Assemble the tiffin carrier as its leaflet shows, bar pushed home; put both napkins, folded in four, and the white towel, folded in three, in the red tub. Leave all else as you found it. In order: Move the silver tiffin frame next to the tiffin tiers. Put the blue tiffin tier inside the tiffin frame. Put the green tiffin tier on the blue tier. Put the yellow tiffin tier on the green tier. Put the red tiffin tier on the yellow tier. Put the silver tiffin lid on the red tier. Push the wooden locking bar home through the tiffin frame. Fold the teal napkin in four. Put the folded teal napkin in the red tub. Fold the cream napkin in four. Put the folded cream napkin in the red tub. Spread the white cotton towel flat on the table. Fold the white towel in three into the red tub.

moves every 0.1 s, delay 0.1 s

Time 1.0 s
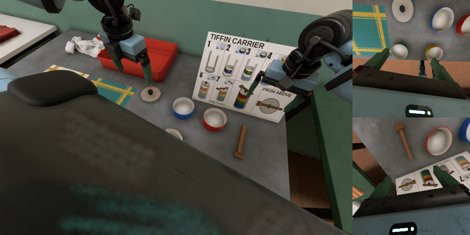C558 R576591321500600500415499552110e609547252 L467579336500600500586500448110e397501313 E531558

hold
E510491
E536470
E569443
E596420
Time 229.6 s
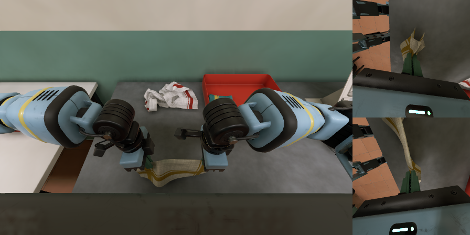C552 R524610290500600501499499600001e600566294 L480614287521597485500515599002e391554290 E500552

R500500497501500500500 L499498496486501506500
R500500497 L499498496487502507500e515497510
R500500497 L498497495491503510500
R500500497501500500500 L498497496494505513500
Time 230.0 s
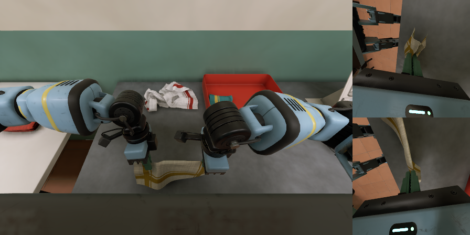C552 R524609288500600502499498600001e600567294 L479612284508593464499536593002e398552294 E500552

R500499497 L498497496495505514500
R500500497 L497497496496505513500
R500500498 L498498497497504509500
L499499498498503506500
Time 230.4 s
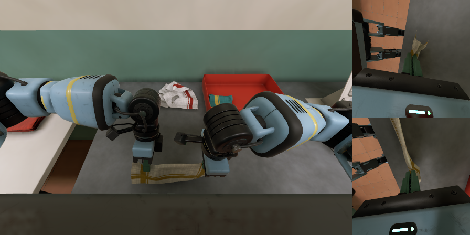C552 R524609287500600503499497600001e599567294 L478611283490591459499541591002e406551298 E500552

L499499499
hold
hold
hold
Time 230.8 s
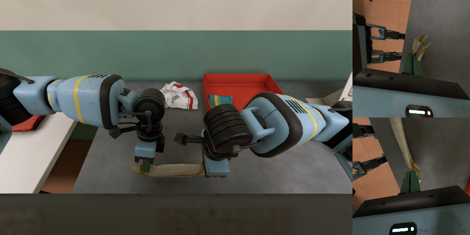C552 R524609287500600503499497600001e600567294 L478611283486590458499542591002e409550299 E500552

hold
hold
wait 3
R500500500501500499500 L500500501
R500500504 L500500504
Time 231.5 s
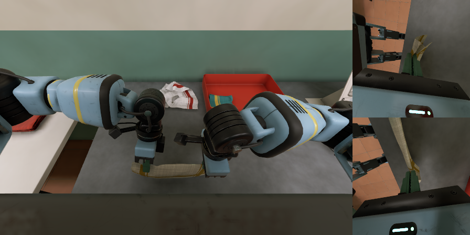C552 R524609287500600503499497600001e600567294 L478611283486590458500542591002e409550299 E500552

R500499510502500500500 L500499510501500500500
R500498520504500500500 L500497519502500500500
R500497527505500500500 L501496526503500500500
R499496531505500500500 L500496531504500500500
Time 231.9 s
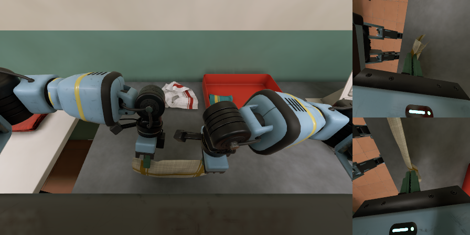C552 R524608293500600507499493600001e600565295 L478610289486591460499540592002e410549300 E500552

R499496533506500500500 L500496532505500500500
R499496534506500500500 L500496532504499500500
R500497533506500500500 L500496533504500500500
R500498532505500500500 L500497532504500500500e509492503
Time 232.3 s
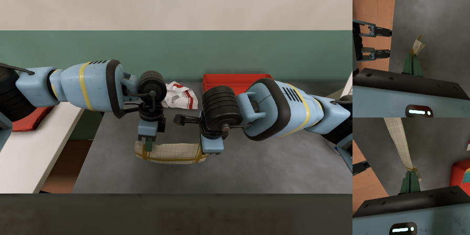C552 R524607305500599514499486599001e600563296 L478609301487593465499535594002e411547300 E500552

R500499531504500500500 L500498531503500500500
R500499529 L500499529502500500500
R500500528502500500500 L500500528
R500501528 L500501527501500500500
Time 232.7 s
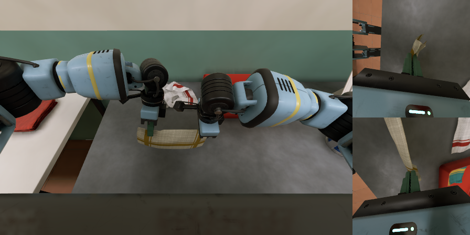C552 R524606319501598519499481598001e599561296 L478608314487594469499531595002e415545301 E500552

R500503525 L500502526502500500500
R499505516503499501500 L500505521503500500500
R499508506505499501500 L500508513504500500500
R500510495505500500500 L500509500504500500500
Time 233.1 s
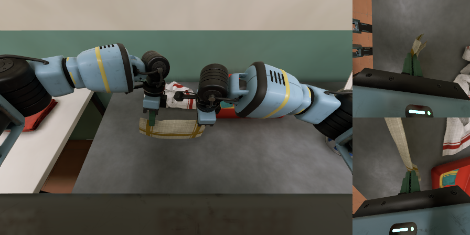C552 R523607329500598522499478598001e597561297 L478609325487595471499529596002e419546302 E500552

R501508487504500500500 L500508489504500500500
R500507484504500500500 L500508484504500500500
R500507484505500500500 L500508484504500500500
R500508485505500500500 L500508484505500500500
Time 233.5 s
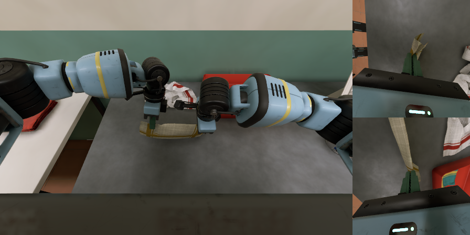C552 R523612324500596529499471596001e599564295 L478613321487597478499522597002e416547302 E500552

R500507485505500500500 L500507484505500500500
R500507484505500500500 L500506485505500500500
R500507484505500500500e502503498 L500507485506500500500
R501508486505500500500 L500508485506500500500
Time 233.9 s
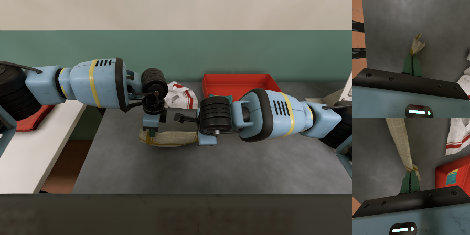C552 R523614318500593535498465593001e600567294 L478616315486598484499516599002e413547301 E500552

R501508487506500500500 L500508486505500500500
R500509486505500500500 L500508487505500500500
R500508487505500500500 L501508487505500500500
R500508488505500500500 L500509488505500500500
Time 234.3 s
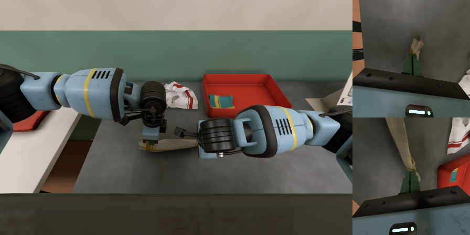C552 R524618312500590543498457590001e601569293 L478619309486599493499507600002e411548300 E500552

R500509489504500500500 L500509488505500500500
R500509489504500500500 L500509488504500500500
R500509488505500500500 L501510488504500500500e501501501
R500509489505500500500 L500510489505500500500
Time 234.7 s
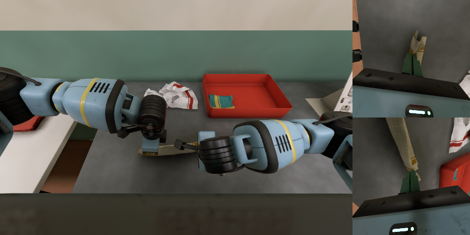C552 R524622307500587549498451587001e600573292 L478623304486599500499500600002e411550300 E500552

R500510489504500500500e496503501 L500509490505500500500
R500510490504500500500e495498503 L500510490504500500500
R500510491504500500500e495499503 L501510490504500500500
R500511491503500500500e495502502 L500510491503500500500
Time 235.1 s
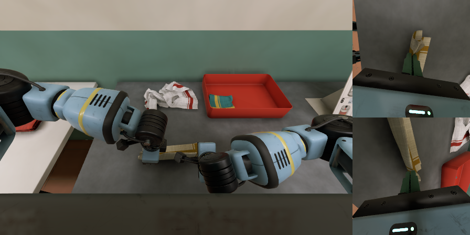C552 R524626302500584555499445584001e598575292 L478627299486599506499494600002e412551300 E500552

R500510492502500500500e494501502 L500510492503500500500
R500510492502500500500e494501502 L500511492503500500500
R500510493503500500500e494502502 L500511493503500500500
R500511493503500500500e493502502 L500511493503500500500
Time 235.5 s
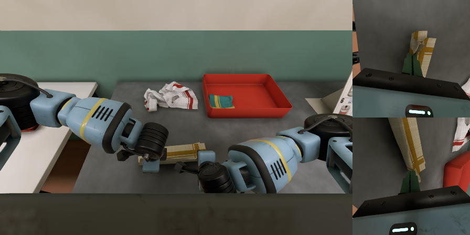C552 R524631299500581558499442581001e596575293 L478632296486598511499489599002e413554300 E500552

R500511493503500500500e492502503 L500511492503500500500
R501510493503500500500e491500504 L500510493503500500500
R501510493e490498505 L500509494503500500500
R500507496502500500500e491496505 L500507495
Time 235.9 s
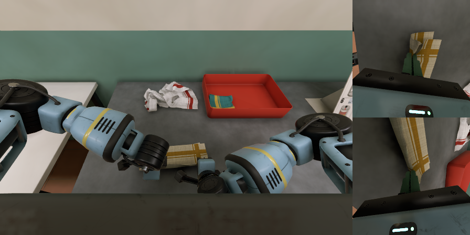C552 R524635296500579562499438579001e592576294 L478637292486598515499485599002e415558300 E500552

R500505498e492496505 L500505496
R501502499e496497503
L500501500
hold
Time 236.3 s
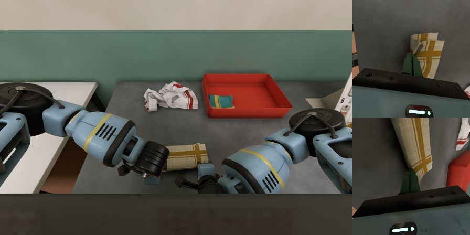C552 R524637294499577563499437577001e589575296 L478639291486598516499483599002e415560300 E500552

hold
R499501498498501500510 L500500498501501497510
R499501496494501500519 L500500497501501494518
R499502494490500500500 L499501494500502490500
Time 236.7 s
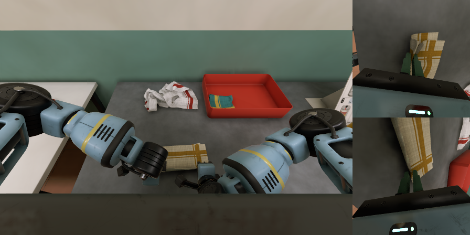C552 R524638293500580560499440580020e589574296 L478639290490598517499482598020e413560299 E500552

R500503492486500501506 L499501492500503487506
R500503488485501501500 L498501490499503488500
R500502486485500500504 L499500488497502490504
R500501486486500500500 L499500488496501491500
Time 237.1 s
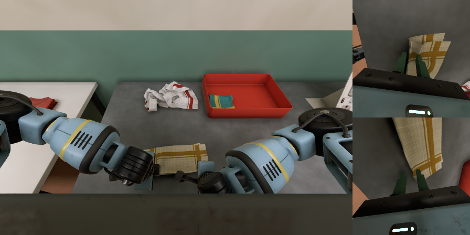C552 R524639289500590544500456590030e593573295 L478639287506598516500484599030e404561296 E500552

R500501487488500500500 L499500489496501492500
R500501487489500500500 L499500488495501494500
R500501487491500500500 L499500487494500497500
R500500487492500500500 L499499487493500499500
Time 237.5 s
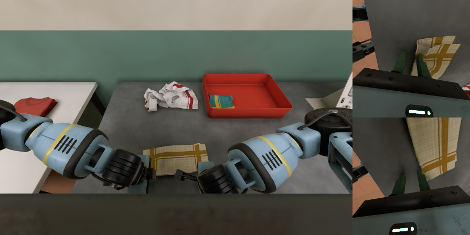C552 R524639284500596528500472596030e595572295 L477639282517598510499490600030e396562291 E500552

R500498487492499500505e501496501 L498498488492500500506
R501491489491496499500 L494490492490500502500
R502483492491493499504 L492482496488500504503e498478503
R503479494492491499500 L491477498487501506500
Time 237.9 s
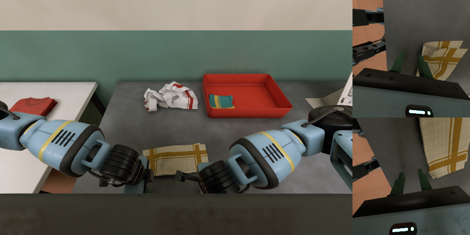C552 R524636279500599515496485599039e596570295 L476636277515599497499504600039e394561290 E500552

R504479495493490499500 L492477499488501506500
R503483496495492499500 L494482500491500504500
R501489498497495499500 L496488500494500503500
R500495499
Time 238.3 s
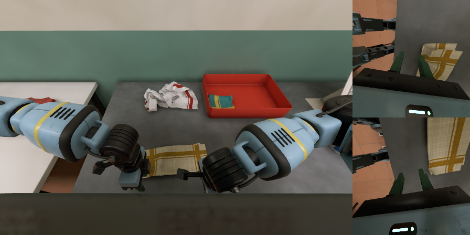C552 R525629277499600507483493598039e598563296 L472627277508598481499519598039e394552292 E500552

L500499500
hold
hold
R498500502499498500500 L497499501
R496499504499494500503 L494498503
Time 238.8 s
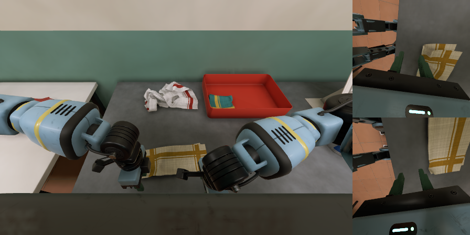C552 R525628277500600506482494598039e598562296 L472627277507598480499520598039e394551292 E500552

R493498507500490500500 L490496506501500501500
R491497509500486500500 L486494508502500501500
R489496511499483500500 L484493509503500501500
R488496512499482499500 L483493510503500501500
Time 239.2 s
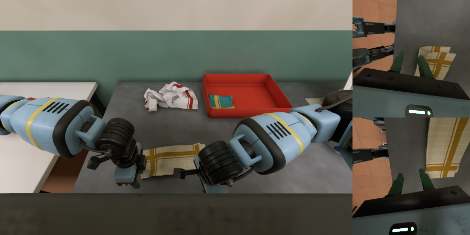C552 R522627280499600505465495594042e595560298 L467625280506598482499518598039e389549289 E500552

R488496512500482499500 L483493510503500501500
R488496512500483500503 L483493510502500501500
R488496512499483500500 L483493509502500501500e486490489
R488497511499482500500 L483492510503500501500
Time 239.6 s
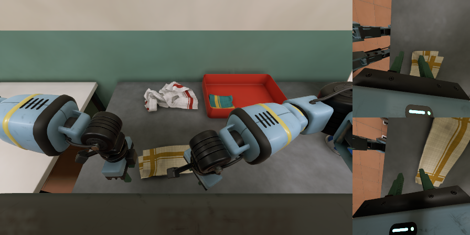C552 R517625285499600504445496583043e592557300 L461622283505599485499515599039e384547285 E500552

R488497511500482500500e489490505 L483492510503500501500
R488496512500483499500 L483493510502500501500
R489496512499483499500 L482493509502500501500
R488496512499482500500 L482493509503500501500
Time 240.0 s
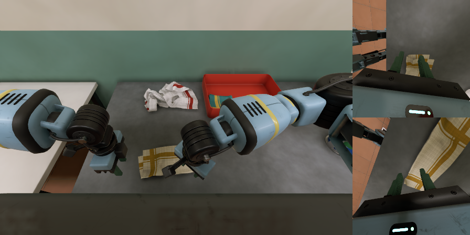C552 R512624289499600503425497566045e587553302 L454619287504599489499511599039e378543280 E500552

R488496511500482500500 L483493510503500501500
R489496511500482500503 L484493510502500501500
R489496512499483500500 L483492510502500501500
R488496512499483500500 L483492510503501501500
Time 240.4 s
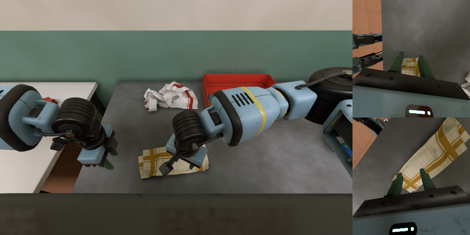C552 R507622294499600502410498543048e582551303 L446616292503600493499507600039e373542274 E500552

R488496512500482499500 L483493509503501501500
R488497511500482499500 L483493509503500501500
R489497511499483500500 L484493509
R490497510499485500500 L485494509502500501500
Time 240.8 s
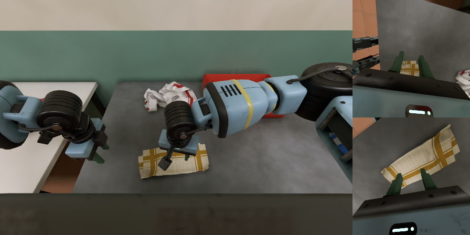C552 R502620299500600500402500518048e577550305 L439612296501600497500503600039e369541267 E500552

R492497508500489500500 L489495507502500501500
R495498505500492500500 L492497504
R498499502
L499500500500500501500
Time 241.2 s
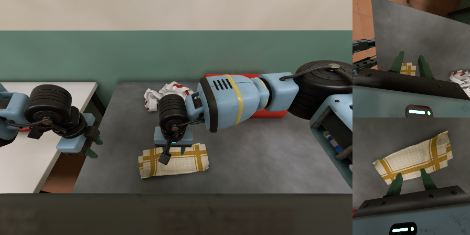C552 R498619303500600499400500500048e574549305 L434610299501600500499500600039e366540264 E500552

Le501496502
hold
hold
R500503501500499500500
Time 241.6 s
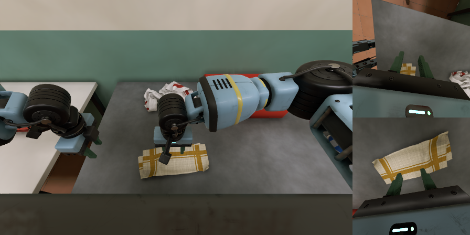C552 R498619302500600499400500499048e574549305 L433610298500600500499500600039e366539264 E500552

R500509501500497500500
R500516501501495500500
R499522501501494500500e495508499
R499526501500493500500
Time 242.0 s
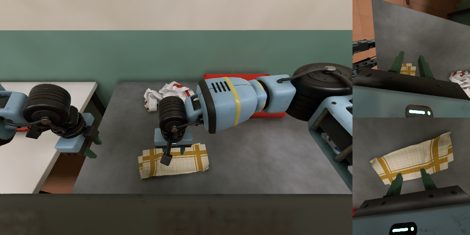C552 R498624303500600500400500494048e573552305 L433610298500600500499500600039e367539264 E500552

R500526502500492500500
R500527501500492500500
R499524502501493500500
R499518501
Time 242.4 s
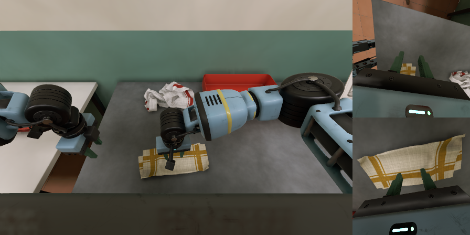C552 R498634304500600500401500484048e572556304 L433610299500600500499500600039e367539264 E500552

R500512500
R500509500
R500508500
R500506500
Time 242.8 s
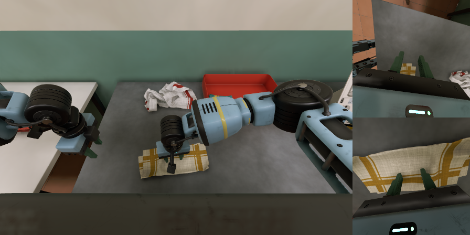C552 R498640304500600500402500481048e570560304 L433610299500600500499500600039e367539264 E500552

R500503500
hold
R501502500
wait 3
R500502500500500500497
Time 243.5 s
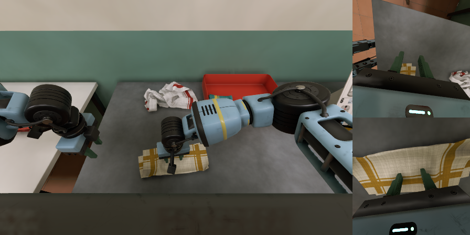C552 R498642304500600501402500481048e570561304 L433610299500600500499500600039e367539264 E500552

hold
hold
hold
R501502500500500499496
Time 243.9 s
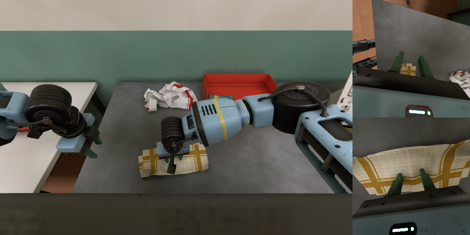C552 R498642304500600501402500480045e570561304 L433610299500600500499500600039e367539264 E500552

hold
hold
R501502500500500500495
hold
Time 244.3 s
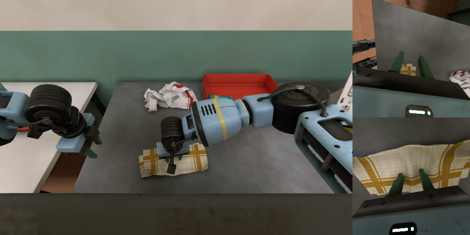C552 R498642304500600501402500480036e570561304 L433610299500600500499500600039e367539264 E500552

hold
R501502499500500499497
hold
hold
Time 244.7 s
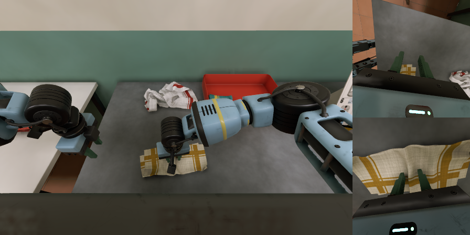C552 R498642304500600501402500480033e570561304 L433610299500600500499500600039e367539264 E500552

R501502500500500500495
hold
hold
R501502500500500499496
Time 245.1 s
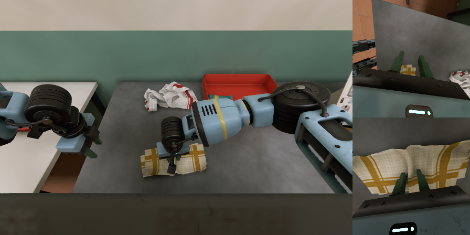C552 R498642304500600501402500480028e570561304 L433610299500600500499500600039e367539264 E500552

hold
hold
R501502500499500500496
hold
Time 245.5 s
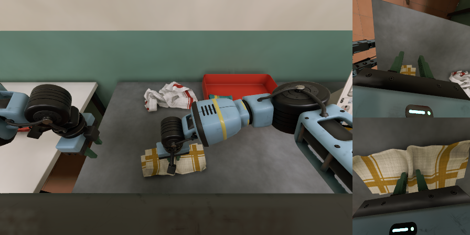C552 R498642304500600501402500480021e570561304 L433610299500600500499500600039e367539264 E500552

hold
hold
R500502499500500499496
hold
